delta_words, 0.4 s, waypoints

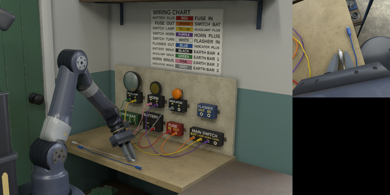R -66 634 1607, 43 84 -34, -62 0 -79, 22. Base. Camera 1432, 0 22 98, 100 0 0

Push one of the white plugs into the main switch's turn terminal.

R right 1 down 2 cw 1 B500500500
